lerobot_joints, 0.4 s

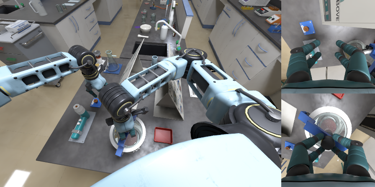R joints 77 28 -85 135 -99 97 113, 270 -41 1099, 0 0 -100, -99 13 0, 19, tips 21 -18 129, 19 18 129, -19 15 129, -19 -16 129. L joints 97 13 -103 81 -82 80 -68, 489 5 1095, 0 0 -100, -71 -71 0, 38, tips 18 27 131, 19 -27 131, -19 -27 131, -19 27 131. Torso joints 853. Base. Camera 119 -33 1543, 52 -26 -82, -45 -89 0
{"right_j1.pos": 77.0, "right_j2.pos": 28.3, "right_j3.pos": -85.0, "right_j4.pos": 134.8, "right_j5.pos": -99.5, "right_j6.pos": 97.0, "right_j7.pos": 113.0, "right_grip.pos": 17, "right_thumb_x.pos": 20.5, "right_thumb_y.pos": -17.6, "right_thumb_z.pos": 128.8, "right_index_x.pos": 18.6, "right_index_y.pos": 17.9, "right_index_z.pos": 129.2, "right_middle_x.pos": -18.6, "right_middle_y.pos": 15.1, "right_middle_z.pos": 129.0, "right_ring_x.pos": -18.6, "right_ring_y.pos": -15.6, "right_ring_z.pos": 129.0, "left_j1.pos": 96.6, "left_j2.pos": 12.8, "left_j3.pos": -102.8, "left_j4.pos": 80.9, "left_j5.pos": -81.7, "left_j6.pos": 79.9, "left_j7.pos": -68.3, "left_grip.pos": 34, "left_thumb_x.pos": 18.2, "left_thumb_y.pos": 26.9, "left_thumb_z.pos": 130.9, "left_index_x.pos": 18.6, "left_index_y.pos": -27.0, "left_index_z.pos": 130.8, "left_middle_x.pos": -18.6, "left_middle_y.pos": -27.0, "left_middle_z.pos": 131.0, "left_ring_x.pos": -18.6, "left_ring_y.pos": 26.9, "left_ring_z.pos": 131.2, "t1.pos": 852.7, "forward.pos": 0.0, "left.pos": 0.0, "turn_left.pos": 0.0}

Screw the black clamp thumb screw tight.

{"right_j1.pos": 79.5, "right_j2.pos": 27.6, "right_j3.pos": -80.9, "right_j4.pos": 134.9, "right_j5.pos": -94.2, "right_j6.pos": 99.4, "right_j7.pos": 114.2, "right_grip.pos": 35, "right_thumb_x.pos": 19.0, "right_thumb_y.pos": -27.5, "right_thumb_z.pos": 130.6, "right_index_x.pos": 18.6, "right_index_y.pos": 27.6, "right_index_z.pos": 130.8, "right_middle_x.pos": -18.6, "right_middle_y.pos": 27.2, "right_middle_z.pos": 130.7, "right_ring_x.pos": -18.6, "right_ring_y.pos": -27.8, "right_ring_z.pos": 130.8, "left_j1.pos": 96.6, "left_j2.pos": 12.8, "left_j3.pos": -102.8, "left_j4.pos": 81.1, "left_j5.pos": -81.7, "left_j6.pos": 79.8, "left_j7.pos": -68.2, "left_grip.pos": 34, "left_thumb_x.pos": 18.2, "left_thumb_y.pos": 26.8, "left_thumb_z.pos": 130.9, "left_index_x.pos": 18.6, "left_index_y.pos": -26.6, "left_index_z.pos": 130.9, "left_middle_x.pos": -18.6, "left_middle_y.pos": -26.7, "left_middle_z.pos": 131.1, "left_ring_x.pos": -18.6, "left_ring_y.pos": 27.7, "left_ring_z.pos": 131.1, "t1.pos": 853.1, "forward.pos": 0.0, "left.pos": 0.0, "turn_left.pos": 0.0}
